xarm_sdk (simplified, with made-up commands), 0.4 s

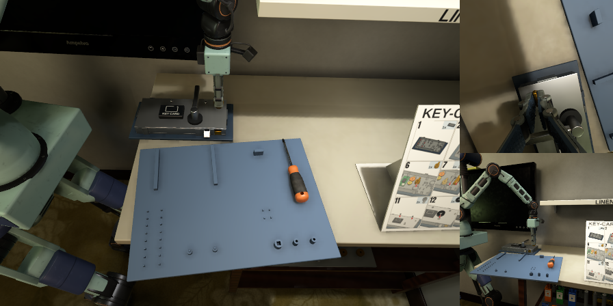R 391 351 70, 1 1 -100, 16 -99 -1, 7. Base. Camera 506 -228 613, -7 59 -81, 99 17 3
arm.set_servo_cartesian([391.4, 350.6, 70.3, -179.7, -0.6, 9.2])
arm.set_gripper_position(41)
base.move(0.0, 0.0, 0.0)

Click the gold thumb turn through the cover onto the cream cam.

arm.set_servo_cartesian([391.5, 350.8, 52.9, -179.6, -0.5, 9.2])
arm.set_gripper_position(0)
base.move(-0.1, 0.0, 0.0)
